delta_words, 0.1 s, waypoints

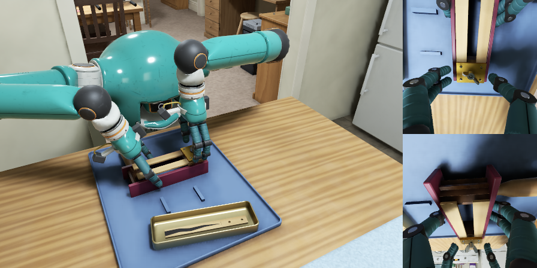R -131 498 580, 38 91 18, -42 0 91, 72, tips 0 -49 145, 12 40 146, -12 40 146. L -28 458 624, -1 100 0, -43 0 90, 68, tips 0 43 145, 12 -42 147, -12 -42 146. Base. Camera 531, -1 56 83, 100 1 0

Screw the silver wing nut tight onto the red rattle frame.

R down 3 ccw 1 close 14t500531495i500475495m500474495 L left 4 up 3 near 4 tipright 1 close 4t500496500i500504500m500504500 B499500500
